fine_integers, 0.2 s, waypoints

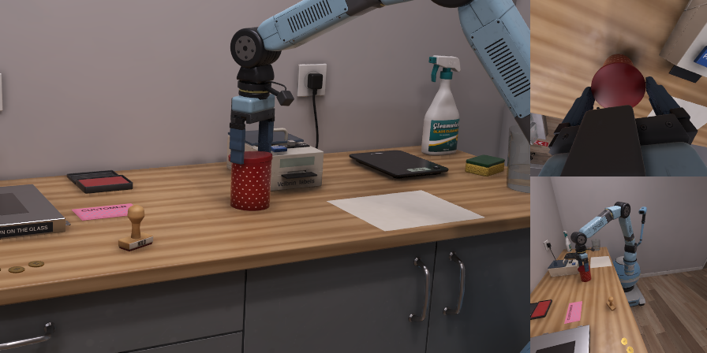R 583 -541 113, 0 -1 -100, -87 -50 0, 94. Camera 1418 1057 548, -46 -85 -26, -88 47 4
58292,-54139,11323,27128,-15748,110,9394

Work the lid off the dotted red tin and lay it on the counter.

58349,-54145,11296,27123,-15739,122,5395
